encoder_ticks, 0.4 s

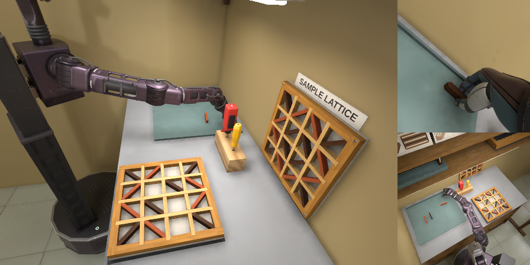R joints 73 49 -79 35 68 -46 29, 611 -521 25, 0 0 -100, 81 -59 0, 8, tips 13 29 104, 20 50 105, 6 50 106, -8 34 52, -17 33 47. Torso joints 634. Base. Camera -123 -988 614, 59 53 -61, 70 -71 5
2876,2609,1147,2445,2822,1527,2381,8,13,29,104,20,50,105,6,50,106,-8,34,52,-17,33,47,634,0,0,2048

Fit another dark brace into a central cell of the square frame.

2899,2635,1145,2498,2804,1493,2406,0,13,36,102,20,47,104,5,45,104,-8,34,50,-18,34,45,634,0,0,2048
